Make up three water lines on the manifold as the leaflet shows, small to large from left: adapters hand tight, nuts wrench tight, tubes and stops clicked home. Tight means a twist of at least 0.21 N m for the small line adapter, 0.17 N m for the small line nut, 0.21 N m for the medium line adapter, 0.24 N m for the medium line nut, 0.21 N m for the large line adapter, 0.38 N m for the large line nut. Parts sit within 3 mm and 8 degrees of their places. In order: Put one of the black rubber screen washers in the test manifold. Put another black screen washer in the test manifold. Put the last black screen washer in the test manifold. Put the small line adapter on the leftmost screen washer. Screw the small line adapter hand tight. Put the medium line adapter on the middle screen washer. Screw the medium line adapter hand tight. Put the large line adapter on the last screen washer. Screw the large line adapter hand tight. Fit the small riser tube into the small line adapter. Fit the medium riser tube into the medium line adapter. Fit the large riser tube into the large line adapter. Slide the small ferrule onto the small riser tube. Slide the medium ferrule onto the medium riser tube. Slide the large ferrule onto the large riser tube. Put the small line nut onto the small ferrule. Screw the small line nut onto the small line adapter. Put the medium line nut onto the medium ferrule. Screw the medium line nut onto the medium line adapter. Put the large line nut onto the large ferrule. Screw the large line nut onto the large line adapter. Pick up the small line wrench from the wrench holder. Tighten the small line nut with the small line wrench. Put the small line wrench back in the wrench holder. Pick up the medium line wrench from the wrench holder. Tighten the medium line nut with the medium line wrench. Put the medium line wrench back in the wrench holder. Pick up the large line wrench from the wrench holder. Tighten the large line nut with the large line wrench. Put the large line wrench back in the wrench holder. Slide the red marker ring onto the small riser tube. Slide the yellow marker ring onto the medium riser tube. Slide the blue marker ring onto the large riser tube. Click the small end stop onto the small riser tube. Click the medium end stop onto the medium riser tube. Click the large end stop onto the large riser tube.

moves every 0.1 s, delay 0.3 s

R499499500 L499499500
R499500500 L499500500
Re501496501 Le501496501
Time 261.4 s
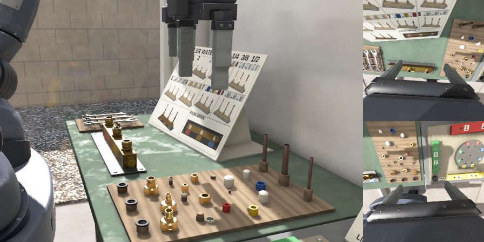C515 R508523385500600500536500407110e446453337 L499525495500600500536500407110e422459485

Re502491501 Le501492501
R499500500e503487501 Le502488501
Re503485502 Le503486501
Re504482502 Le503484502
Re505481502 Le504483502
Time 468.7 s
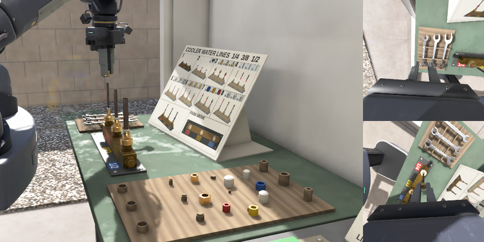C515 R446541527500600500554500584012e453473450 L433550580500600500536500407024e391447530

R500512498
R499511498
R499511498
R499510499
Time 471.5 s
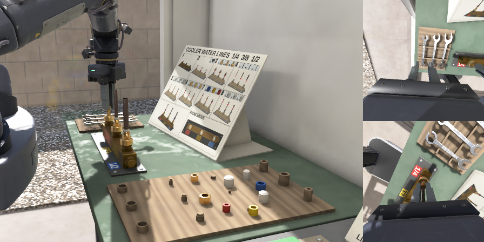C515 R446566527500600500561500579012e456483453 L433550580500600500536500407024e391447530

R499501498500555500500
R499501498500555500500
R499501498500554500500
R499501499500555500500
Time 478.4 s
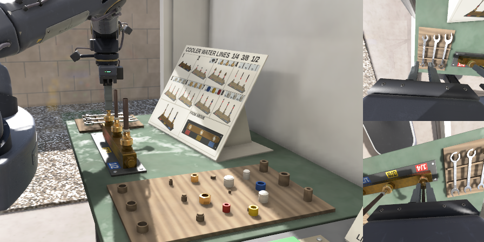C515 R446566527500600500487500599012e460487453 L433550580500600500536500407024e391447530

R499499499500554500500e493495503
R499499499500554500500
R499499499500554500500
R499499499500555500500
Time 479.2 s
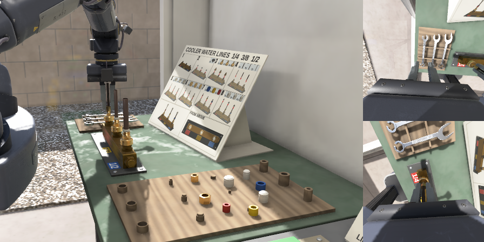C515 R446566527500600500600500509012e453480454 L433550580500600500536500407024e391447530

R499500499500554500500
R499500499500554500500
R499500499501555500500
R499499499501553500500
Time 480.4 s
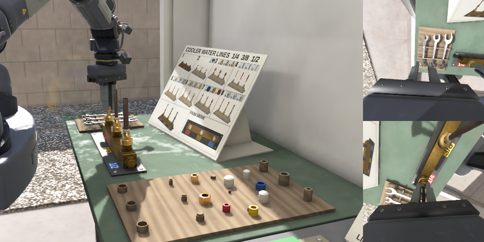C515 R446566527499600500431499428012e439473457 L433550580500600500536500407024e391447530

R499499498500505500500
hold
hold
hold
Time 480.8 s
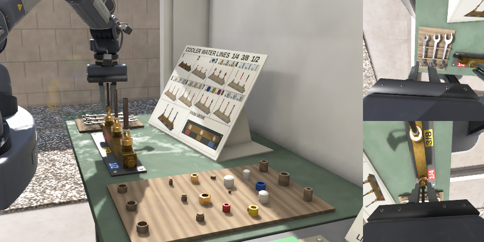C515 R445567527500600500405500468025e434472458 L433550580500600500536500407024e391447530

R500499499500488500500
R500499499500466500500
R500499499500451500500e515505497
R500499499500447500500
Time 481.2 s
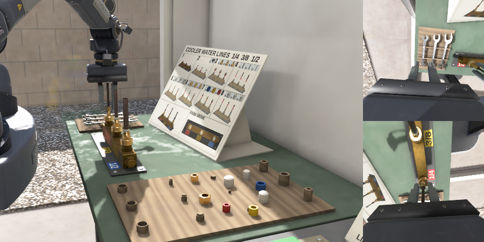C515 R446566527500600500406500467023e434472458 L433550580500600500536500407024e391447530

R499499499500446500500
R499500499500446500500
R499500498500445500500
R500499498500447500500
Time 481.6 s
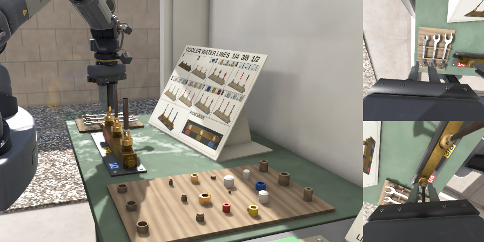C515 R446566527500600500450500414023e439473457 L433550580500600500536500407024e391447530

R500499499500446500500
R499499499500446500500
R499499499500446500500e514508498
R499499498500446500500
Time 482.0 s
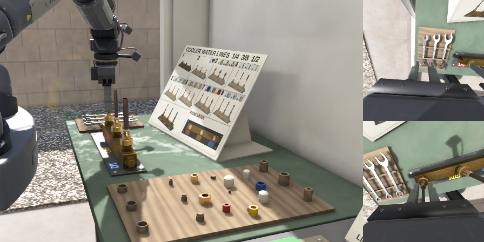C515 R446566527500600500528500404023e444475456 L433550580500600500536500407024e391447530

R500500499500447500500
R499500499500446500500
R500499499500446500500
R500499498500445500500
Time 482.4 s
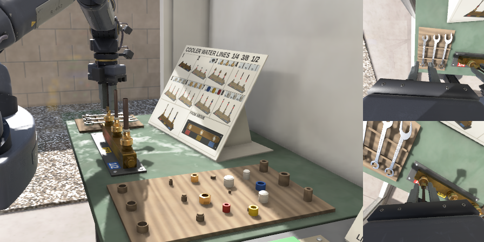C515 R446566527500600500589500454023e449477455 L433550580500600500536500407024e391446530

R500499499500447500500
R499499499500447500500e509511499
R499499499500446500500
R499500498500445500500
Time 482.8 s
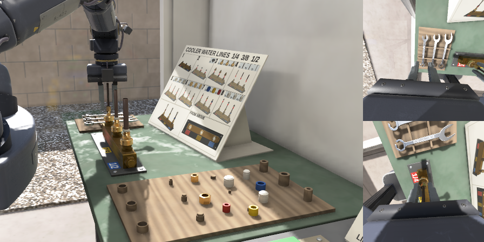C515 R446566527500600500595500532023e453480454 L433550580500600500536500407024e391447530

R499499499500447500500
R499499499500447500500
R500499499500447500500
R500500498500446500500
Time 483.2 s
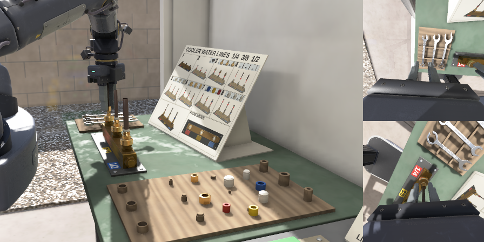C515 R446566527500600500542500591023e457484453 L433550580500600500536500407024e391447530

R500500499500446500500e507510499
R499499499501445500500
R499499499501459500500
R499499499500480500500
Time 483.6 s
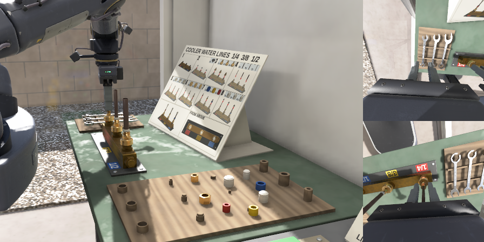C515 R446566527500600500464500593023e459487453 L433550580500600500536500407024e391447530

hold
hold
hold
R500499498500500500485
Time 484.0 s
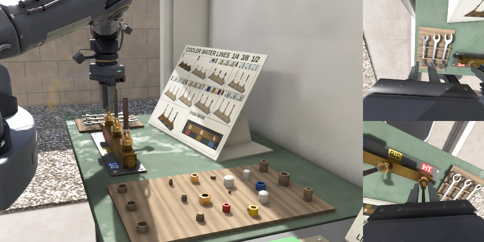C515 R446566527500600500425500566023e461489453 L433550580500600500536500407024e391447530

hold
hold
hold
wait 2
R499499499501512500500
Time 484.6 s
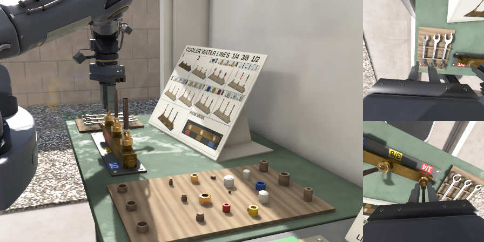C515 R446566527500600500425500566013e461489453 L433550580500600500536500407024e391447530

R499500499501533500500
R499500499500548500500e496497501
R499500499499554500500
R500500498500555500500
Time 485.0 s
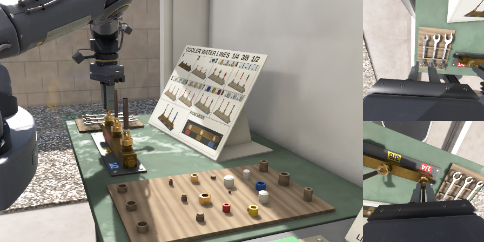C515 R446566527500600500434500575013e461489453 L433550580500600500536500407024e391447530

R500500498500555500500
R500500498500554500500
R499500498500554499500e494495502
R499500498500554499500
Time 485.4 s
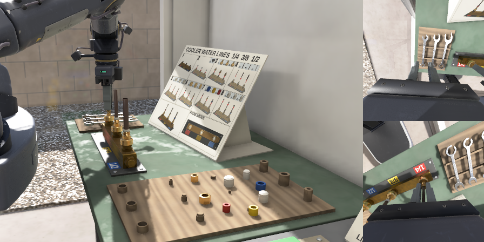C515 R446566527500600500507500600012e459486453 L433550580500600499536500407024e391447530

R499500498500555500500
R499499498500554501500
R499499498500553501500
R499500498499554500500
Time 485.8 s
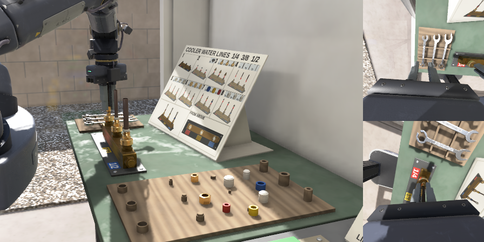C515 R446566527500600500577499564012e456483453 L433550580500600500536500407024e391447530

R499500498499555500500
R499500498500554500500
R499500498500555500500e492496502
R499500498500554500500
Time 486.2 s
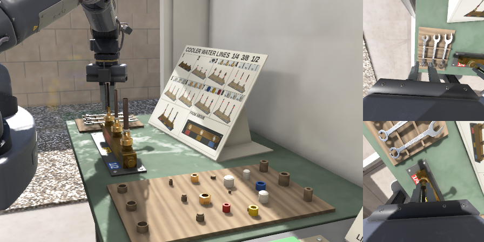C515 R446566527500600500599500489012e452479454 L433550580500600500536500407024e391447530

R499500498500554500500
R498500498500555500500
R499501498499554500500
R498501498500554500500
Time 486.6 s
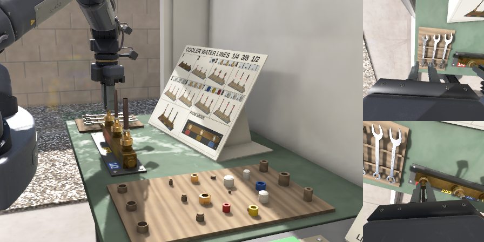C515 R446566527500600500561501421012e448477455 L433550580500600500536500407024e391447530

R499501498500554500500
R499501498500555500500e490499503
R499500498500554500500
R500501498499554500500
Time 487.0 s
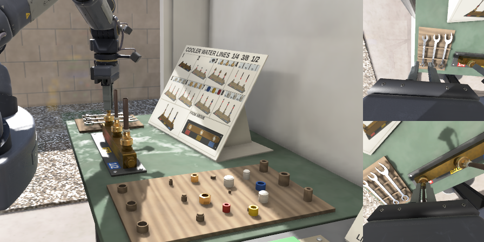C515 R446566527500600500485500401012e443474456 L433550580500600500536500407024e391447530

R499501498499555500500
R499501498500543500514
R499501498500521500511
hold
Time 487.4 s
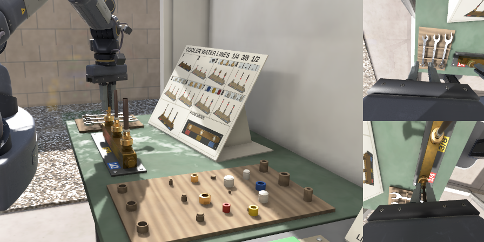C515 R446566528500600500418500442012e438473457 L433550580500600500536500407024e391447530

R499500498
hold
hold
R500499499500488500500
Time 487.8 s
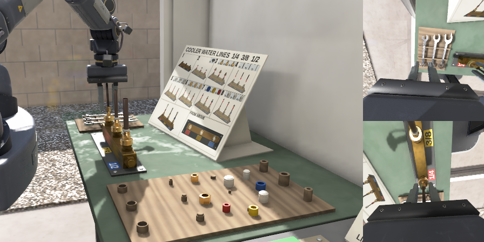C515 R446567527500600500405500468026e435473458 L433550580500600500536500407024e391447530

R500499499500466500500
R500499499500451500500
R500499499500446500500
R499499499500446500500e516505497
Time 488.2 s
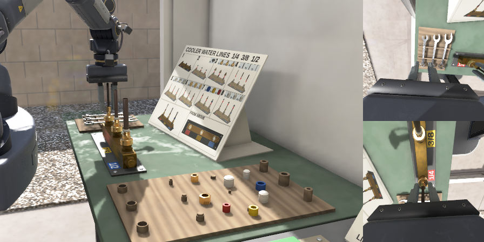C515 R446567527500600500410500456023e435473458 L433550580500600500536500407024e391447530

R499499498500446500500
R500499498500445500500
R500500499500445500500
R499499499500446500500
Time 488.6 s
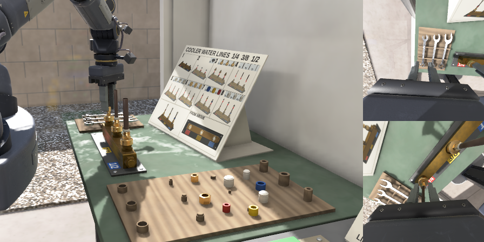C515 R446567527500600500468500405023e441474457 L433549580500600500536500407024e391447530

R499499499500447500500
R499499498500446500500
R499500499500445501500
R500500499500445500500e513510498
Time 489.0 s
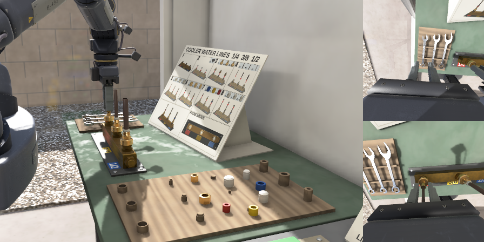C515 R446567527500600500547500412023e446476456 L433550580500600500536500407024e391447530

R500499499500445500500
R499499498500446500500
R499499499500447500500
R500500499500446500500
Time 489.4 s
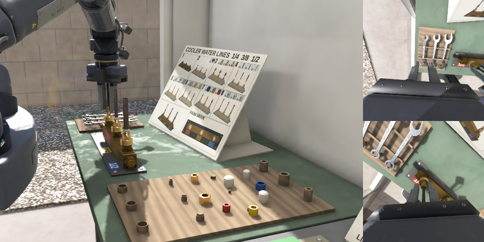C515 R446567527500600500596500473023e451479455 L433550580500600500536500407024e391447530

R500499499500447500500
R499499498500447500500
R499499498500447500500e509510498
R499500499500445500500
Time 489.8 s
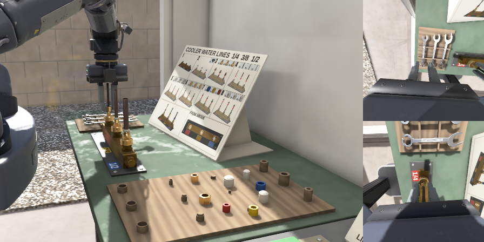C515 R446567527500600499586500551023e454482454 L433550580500600500536500407024e391447530

R500500499501445500500
R499499499501445500500
R499499499500446500500
R500499499500445500500
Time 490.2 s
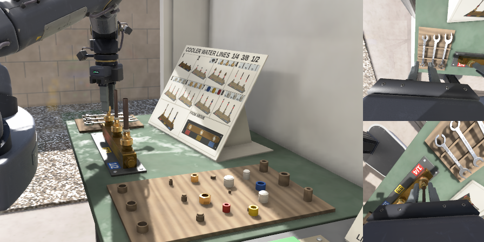C515 R446567527500600500523500597023e458485453 L433550580500600500536500407024e391447530

R500499499500445500500e506510500
R499499498500458500500
R499500499500479500500
R499499499
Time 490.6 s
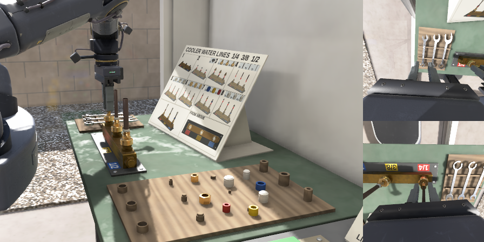C515 R446567527500600500446500584023e460488453 L433550580500600500536500407024e391447530

hold
hold
R500499499501500500486
hold
hold
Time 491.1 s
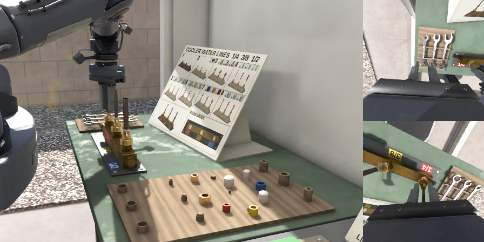C515 R446567527500600500425500566023e462490453 L433550580500600500536500407024e391447530

hold
hold
R499499499500500500496
R499499499500512500500
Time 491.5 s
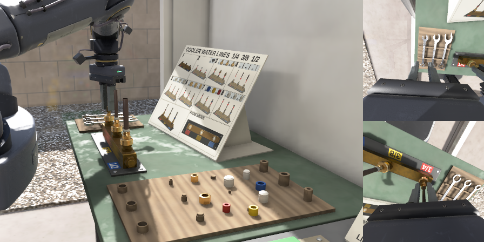C515 R446567527500600500424500566012e462489452 L433550580500600500536500407024e391447530

R499499499500534500500
R499499499500549500500
R499499498500553500500e495496503
R499499498500554500500
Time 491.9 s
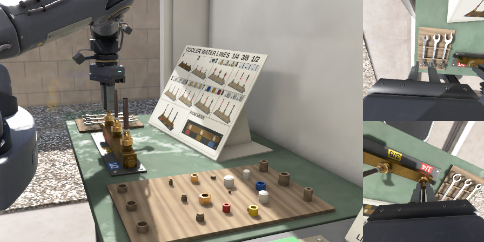C515 R446567527500600500429500571012e462489452 L433550580500600500536500407024e391447530

R499499498500555500500
R499499498499555500500
R499499498499554500500
R499499498500554500500
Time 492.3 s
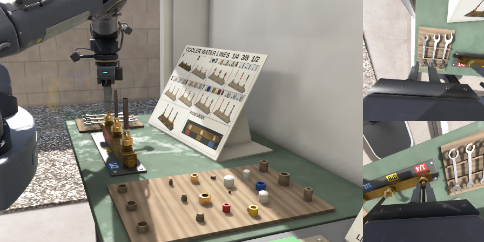C515 R446567527500600501496499600012e460486453 L433550580500600499536500407024e391447530

R499499498500554500500e494496502
R499500498500554500500
R499500498500553501500
R499500498500554500500
